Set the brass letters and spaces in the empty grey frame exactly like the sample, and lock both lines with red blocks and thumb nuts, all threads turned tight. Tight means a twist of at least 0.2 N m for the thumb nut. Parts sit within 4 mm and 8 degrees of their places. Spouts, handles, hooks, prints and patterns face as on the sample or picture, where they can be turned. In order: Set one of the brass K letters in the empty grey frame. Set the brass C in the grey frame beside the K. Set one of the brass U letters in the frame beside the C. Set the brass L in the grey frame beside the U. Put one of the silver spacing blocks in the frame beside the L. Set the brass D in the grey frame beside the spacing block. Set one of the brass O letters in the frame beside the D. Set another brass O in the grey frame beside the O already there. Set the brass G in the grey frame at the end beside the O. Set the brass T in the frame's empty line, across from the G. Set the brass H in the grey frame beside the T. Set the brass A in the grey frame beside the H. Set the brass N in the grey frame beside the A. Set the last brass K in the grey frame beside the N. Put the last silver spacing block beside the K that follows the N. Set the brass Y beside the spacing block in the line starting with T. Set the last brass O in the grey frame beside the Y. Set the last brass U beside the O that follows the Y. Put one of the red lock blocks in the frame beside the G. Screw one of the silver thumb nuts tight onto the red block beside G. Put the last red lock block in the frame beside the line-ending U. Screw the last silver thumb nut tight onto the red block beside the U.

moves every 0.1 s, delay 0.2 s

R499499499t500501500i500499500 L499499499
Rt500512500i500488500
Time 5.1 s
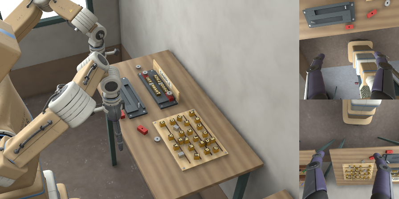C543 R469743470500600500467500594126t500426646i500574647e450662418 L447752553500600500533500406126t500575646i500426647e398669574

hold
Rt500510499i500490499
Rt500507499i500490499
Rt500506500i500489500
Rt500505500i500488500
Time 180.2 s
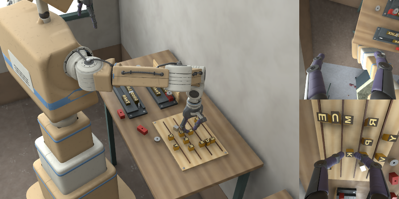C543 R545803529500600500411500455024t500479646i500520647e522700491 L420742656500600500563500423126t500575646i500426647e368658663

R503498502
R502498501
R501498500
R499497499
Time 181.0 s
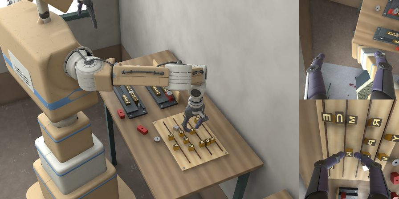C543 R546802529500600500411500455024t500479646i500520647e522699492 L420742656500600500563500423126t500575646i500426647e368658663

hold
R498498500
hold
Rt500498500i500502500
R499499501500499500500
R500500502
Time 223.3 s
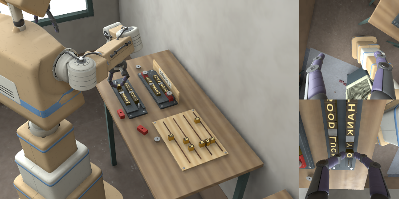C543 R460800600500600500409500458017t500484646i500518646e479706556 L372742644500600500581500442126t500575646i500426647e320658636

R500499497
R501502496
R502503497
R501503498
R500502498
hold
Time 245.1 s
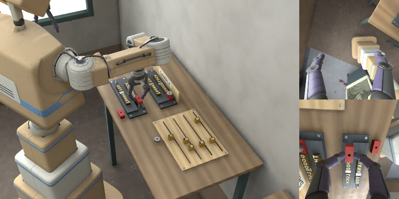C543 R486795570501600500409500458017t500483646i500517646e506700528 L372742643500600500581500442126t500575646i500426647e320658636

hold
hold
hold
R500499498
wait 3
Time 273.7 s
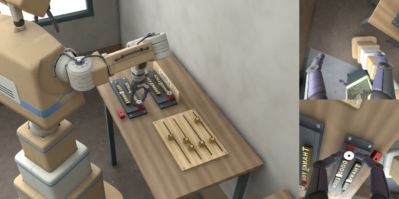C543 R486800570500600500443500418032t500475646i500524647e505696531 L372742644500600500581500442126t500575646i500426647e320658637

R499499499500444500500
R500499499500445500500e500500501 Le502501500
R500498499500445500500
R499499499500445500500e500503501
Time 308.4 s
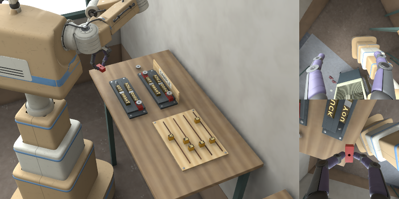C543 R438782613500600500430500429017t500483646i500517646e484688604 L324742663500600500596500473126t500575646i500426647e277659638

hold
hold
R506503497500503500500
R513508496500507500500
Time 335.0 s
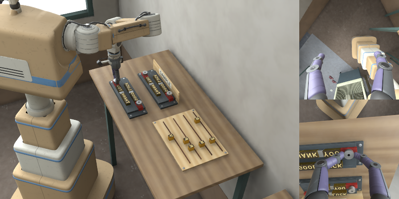C543 R456800610500600500488500599020t500481646i500517646e499708588 L324742663500600500596500473126t500575646i500426647e277659639

R500499499500532500500
hold
R500498499501502500500
hold
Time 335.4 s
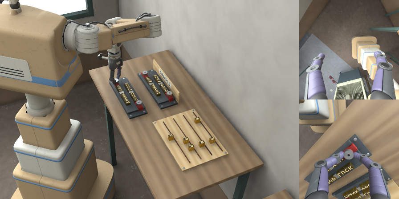C543 R456801610500600500535500594020t500481646i500517646e499709588 L324742663500600500596500473126t500575646i500426647e277659639

hold
R500498499500498500500t500511496i500486494
R500498499500494500500t500504499i500495499
R500498499500487500500t500499500i500501500
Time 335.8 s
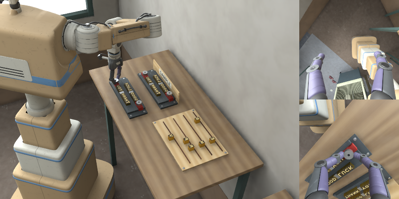C543 R456800610500600501534499594020t500481646i500517646e499709587 L324742663500600500596500473126t500575646i500426647e277659639

R500498499500479499500t500497500i500503500
R500498500500465499500t500496500i500504500e498494505
R500499500500454500500
R500499500500449500500i500502500
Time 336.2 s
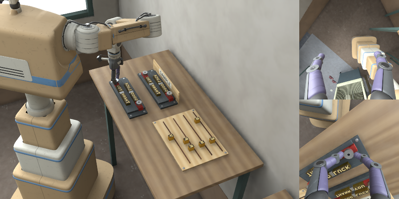C543 R456800610500600501502499600026t500477646i500520646e499708588 L324742663500600500596500473126t500575646i500426647e277659639

R499499499500448500500i500502500
R499499499500446500500i500502500
R499499500500447500500i500502500e499495503
R499498500500447499500
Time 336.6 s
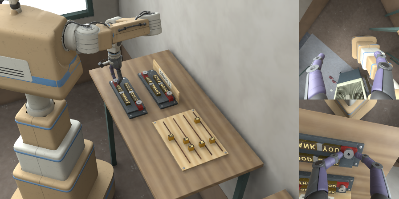C543 R456800610500600501432499573031t500475646i500522646e499707589 L324742663500600500596500473126t500575646i500426647e277659638

R499498499500447499500i500501500
R498499499500447500500
R498499499500447500500e498495504
R499499499501447500500
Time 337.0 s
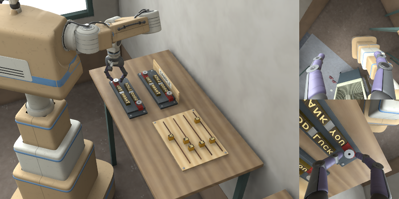C543 R456800611500600500400500505032t500475646i500524646e498706590 L324742663500600500596500473126t500575646i500426647e277659638

R499498499501447500500
R499499498500447500500
R499499498500447499500e497493505
R500499499500446499500
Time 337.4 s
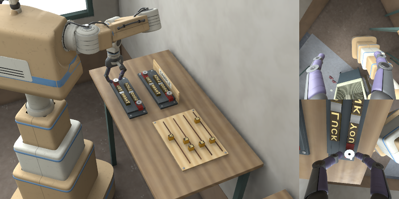C543 R455800611499600501426500433032t500475646i500524646e498704591 L324742663500600500596500473126t500575646i500426647e277659638

R500498499500447500500
R500499498500448500500
R499499498501448500500
R499499498501446500500
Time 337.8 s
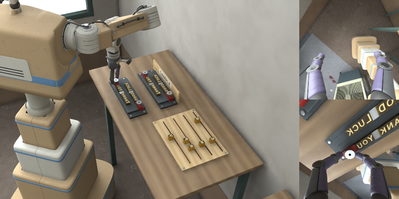C543 R455800610500600500494500400032t500475646i500524646e497702592 L324742663500600500596500473126t500575646i500426647e277659639

R500498498500447500500e498493503
R501499498500447500500
R501499498500447500500
R501499498500447500500
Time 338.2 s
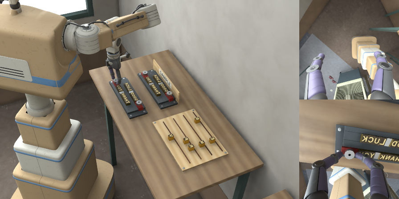C543 R455800610500600500567501426032t500475646i500524646e496700593 L324742663500600500596500473126t500575646i500426647e277659638

R500498498501446500500
R500498499501447500500e498494502
R501499499500447499500
R501499499500447499500
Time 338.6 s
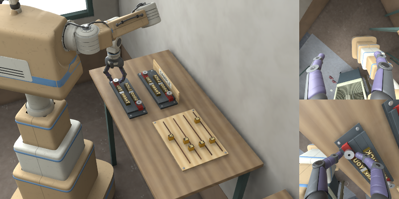C543 R456800610499600501600501494032t500475646i500524646e496698593 L324742663500600500596500473126t500575646i500426647e277659639

R500499499500448500500
R501499500500456500500
R501499500500464500500
R500499499500468500500e493488507
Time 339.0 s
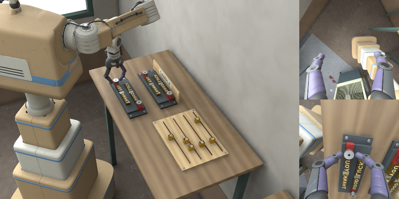C543 R456800610500600500578500562032t500475646i500524646e495697594 L324742663500600500596500473126t500575646i500426647e277658639

R500498499500477500500e490480510
R500498499500489500500
hold
hold
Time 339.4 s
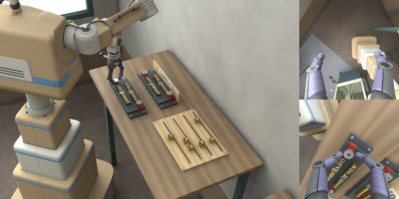C543 R456800610500600500554500584032t500475646i500524646e493692596 L324742663500600500596500473126t500575646i500426647e277659638

Rt500501500
Rt500505500i500496500
R499499499
Rt500505500i500496500
R499499499500502500500t500501500i500499501
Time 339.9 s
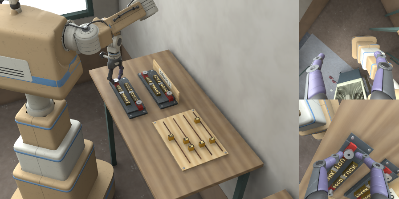C543 R456800610500600500554500584026t500479646i500521646e493692596 L324742663500600500596500473126t500575646i500426647e277659638

R500499499500512500500t500507497i500491497e502505498
R500499499500524500500t500515494i500479492e508514493
R499499499501537500500t500520491i500472487
R499499499501547500500t500520491i500473487
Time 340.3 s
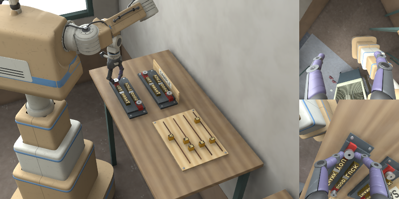C543 R456800610500600500568500574021t500481646i500519646e494695595 L324742663500600500596500473126t500575646i500426647e277659638

R499499499500552500500t500520492i500474488
R499499499500554500500t500520492
R499498499500554500500t500519492
R499498500500554500500i500475488
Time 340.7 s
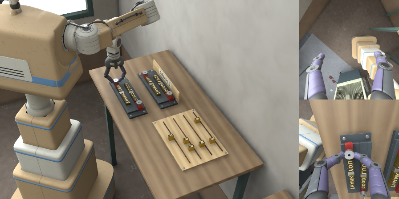C543 R456801610500600500600500510020t500482645i500518646e496698593 L324742663500600500596500473126t500575646i500426647e277659638

R499499500500554500500t500518493i500476489
R499499500500553500500t500517493
R499499500500554500500i500477490
R499499500500553500500t500516494e500502500
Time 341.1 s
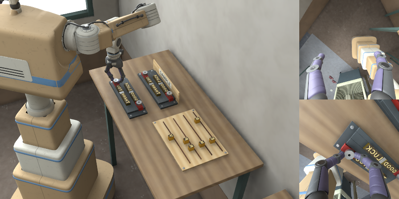C543 R455801610500600500577500436020t500482645i500518646e496701593 L324742663500600500596500473126t500575646i500426647e277659638

R499498500501553500500
R499498500501553500500
R499499500500553500500
R499499500500553501500t500515494i500479491
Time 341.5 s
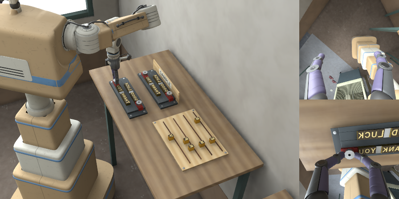C543 R455800610500600501509501400020t500482646i500518646e497702592 L324742663500600500596500473126t500575646i500426647e277658639

R500499500500553501500t500514494e499501500
R500499500500553500500t500514495i500480492
R499498500500553500500
R499499500500554500500e501502500
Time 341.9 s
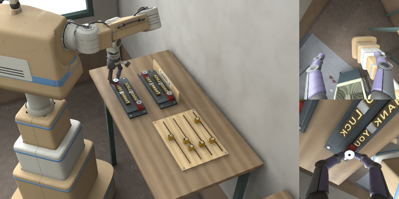C543 R456801610500600501437501423020t500482646i500518646e497703591 L324742663500600500596500473126t500575646i500426647e277659639

R500499500500553501500i500481492
R500499500500553501500t500513495
R500499499500554500500i500482493e501502499
R500499499500554500500
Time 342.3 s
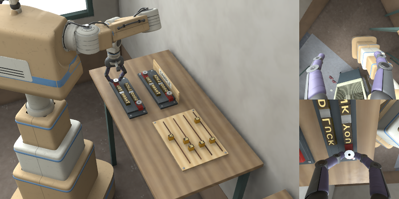C543 R456801611500600501401500490020t500482646i500518646e498705590 L324742663500600500596500473126t500575646i500426647e277659638

R500499500500552501500
R500499500500553501500
R500499499500552500500e500502500
R499499499500552500500
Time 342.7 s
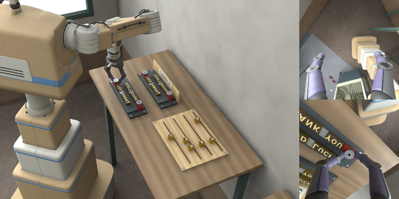C543 R456801610500600501423499564020t500481646i500518646e499707589 L324742663500600500596500473126t500575646i500426647e277659639

R499499499500554500500i500483493
R500499499500554501500t500513495
R500499499500554501500
R499499499500549500500e500501500
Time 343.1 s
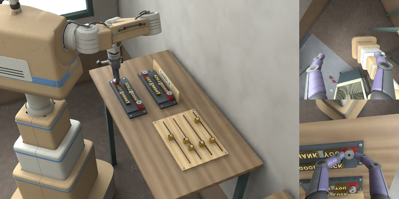C543 R456801610500600500491500600020t500481646i500518646e499708589 L324742663500600500596500473126t500575646i500426647e277659638

R499499499501530499500
R499499500501512500500
R500499500
R500499500500500500500
